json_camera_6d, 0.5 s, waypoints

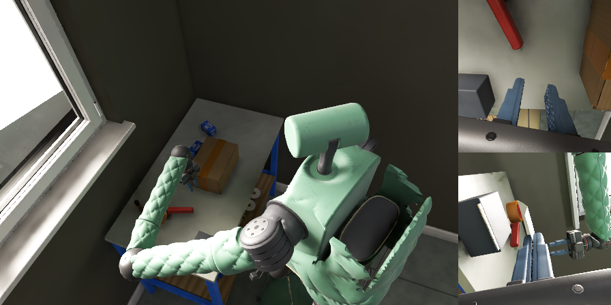R 13 410 1511, -90 -26 34, -10 -65 -76, 0. L -172 164 1714, 19 74 65, 63 -60 50, 28. Base. Camera 1597, -7 -63 -77
{"right": {"position": [0.013, 0.410, 1.511], "rotation": [-0.418, 0.716, -0.559, -0.100, -0.648, -0.755], "gripper": 0.000}, "left": {"position": [-0.172, 0.164, 1.714], "rotation": [-0.756, -0.309, 0.577, 0.625, -0.601, 0.498], "gripper": 0.028}, "base": [0.000, 0.000, 0.000]}

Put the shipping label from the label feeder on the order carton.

{"right": {"position": [0.013, 0.410, 1.512], "rotation": [-0.419, 0.715, -0.560, -0.098, -0.649, -0.755], "gripper": 0.000}, "left": {"position": [-0.164, 0.153, 1.708], "rotation": [-0.867, -0.106, 0.487, 0.402, -0.727, 0.557], "gripper": 0.028}, "base": [0.000, 0.000, 0.000]}
